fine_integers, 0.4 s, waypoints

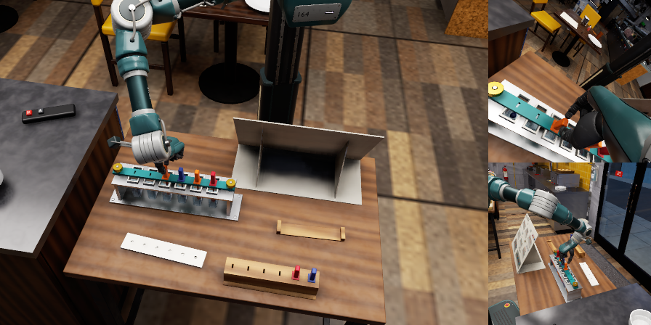R 346 -453 157, -2 -1 -100, -94 35 2, 9, tips 15 29 124, 16 61 126, 6 45 62, -10 42 56, -22 42 51. Base. Camera 1171 -408 1099, -64 14 -75, 18 98 4
34624,-45292,15724,17814,-25608,-143,867,1533,2932,12418,1578,6083,12576,612,4516,6229,-1048,4231,5589,-2190,4183,5060,0,0,0

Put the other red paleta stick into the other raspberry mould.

38773,-41525,19287,20806,-23267,-122,2196,1528,2125,12419,1521,7144,12577,615,4397,7075,-1046,4023,6359,-2156,3974,5659,-1,-1,-1
